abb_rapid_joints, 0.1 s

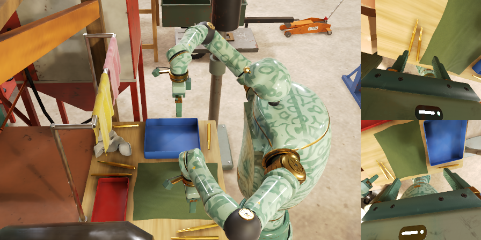R joints 136 27 -95 99 -95 119 -147, 401 -92 370, 0 0 -100, 0 -100 0, 110. L joints 127 55 -115 132 131 -95 107, 361 223 182, 0 0 -100, 12 -99 0, 61. Torso joints 329. Base. Camera 403 972 1235, -1 -75 -66, -100 1 0
T_ROB_R: MoveAbsJ [135.7,26.8,-95.2,99.3,-94.5,119.2,-147.4], vmax, fine, tool0;
T_ROB_R: g_MoveTo 110.0;
T_ROB_L: MoveAbsJ [127.3,55.4,-115.1,132.0,131.3,-95.0,107.3], vmax, fine, tool0;
T_ROB_L: g_MoveTo 61.0;
Set_torso [329.4];
Set_base [0.0,0.0,0.0];

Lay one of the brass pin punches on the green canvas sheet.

T_ROB_L: MoveAbsJ [124.2,56.2,-116.5,135.3,125.4,-92.2,110.1], vmax, fine, tool0;
T_ROB_L: g_MoveTo 56.0;
Set_base [0.1,-0.1,0.0];
